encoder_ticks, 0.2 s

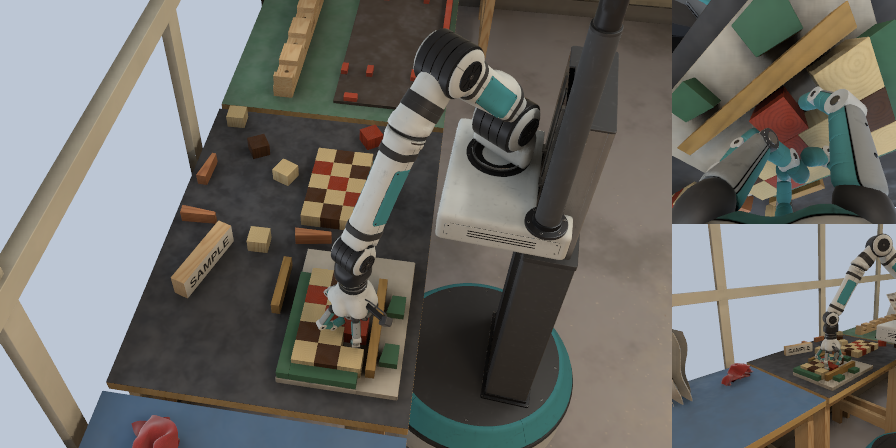R joints -58 34 116 0 29 55, 305 395 55, 0 0 -100, 100 6 0, 39, tips 0 28 100, 39 -13 147, 16 22 109, -16 22 109, -39 -12 147. Torso joints 724. Base. Camera 96 1303 1467, 17 -63 -76, -97 -25 -1
1386,2438,3373,2045,2380,2671,39,0,28,100,39,-13,147,16,22,109,-16,22,109,-39,-12,147,724,0,0,2048

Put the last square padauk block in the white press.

1392,2432,3384,2072,2360,2642,39,0,28,100,39,-13,147,16,22,109,-16,22,109,-39,-12,147,724,0,0,2048
